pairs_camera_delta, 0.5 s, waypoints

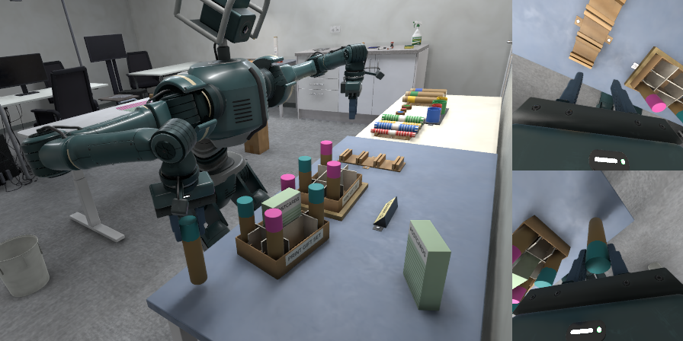R -136 123 659, 1 83 56, -92 23 -33, 37. L 355 -209 1185, 8 91 41, -35 41 -84, 52. Base. Camera 527, -8 -91 -41

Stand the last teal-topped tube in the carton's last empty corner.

R: position x=+110 y=-102 z=-85 rotation rx=+0.6 ry=+8.3 rz=+3.7 grip=-2 | L: position x=+0 y=+0 z=+0 rotation rx=+0.0 ry=+0.0 rz=+0.1 | base forward=+0 left=+0 turn_left=+0.0
